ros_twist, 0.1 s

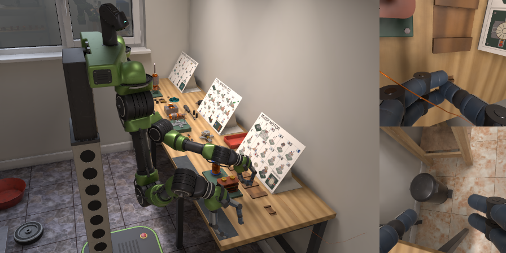R 313 -663 274, 37 -44 -82, -93 -22 -30, 54, tips 0 -36 145, 12 35 147, -12 35 147. L 612 -288 119, 42 -10 -90, 90 -1 43, 0, tips 0 5 144, 12 -3 146, -12 -4 146. Base. Camera -110 -1357 1074, 31 83 -47, 94 -34 3

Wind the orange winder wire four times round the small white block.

right_twist: {linear: {x: 0.000, y: 0.000, z: 0.000}, angular: {x: 0.00, y: 0.00, z: 0.00}}
right_gripper: {position: 0.055}
right_thumb: {thumb_x: 0.000, thumb_y: 0.000, thumb_z: 0.000}
right_index: {index_x: 0.000, index_y: 0.000, index_z: 0.000}
right_middle: {middle_x: 0.000, middle_y: 0.000, middle_z: 0.000}
left_twist: {linear: {x: 0.022, y: -0.045, z: 0.072}, angular: {x: -0.27, y: -0.42, z: -0.49}}
left_gripper: {position: 0.000}
left_thumb: {thumb_x: 0.000, thumb_y: 0.000, thumb_z: 0.000}
left_index: {index_x: 0.000, index_y: 0.020, index_z: 0.000}
left_middle: {middle_x: 0.000, middle_y: 0.000, middle_z: 0.000}
cmd_vel: {linear: {x: 0.000, y: 0.000}, angular: {z: 0.00}}
